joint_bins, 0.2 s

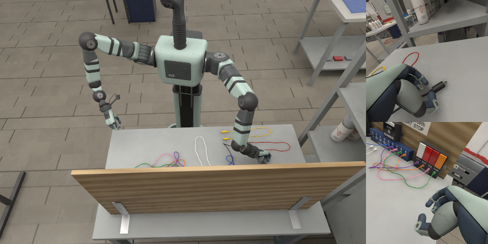R joints 145 39 -28 123 -33 -7 -48, 403 -287 147, -11 41 -91, 97 26 0, 10, tips 14 24 91, 14 55 92, 5 37 62, -8 34 55. L joints 97 36 18 77 64 5 105, 413 555 17, 33 39 -86, 77 -63 1, 10, tips 14 -23 91, 14 -56 92, 5 -36 63, -8 -34 56. Torso joints 827. Base. Camera 1085 257 1247, -57 -15 -81, -21 98 -3

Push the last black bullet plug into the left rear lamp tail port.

128 128 128 128 128 128 128 33 128 128 128 128 128 128 128 128 128 128 128 128 125 127 128 121 127 124 127 33 128 128 128 128 128 128 128 128 128 128 128 128 128 128 128 128
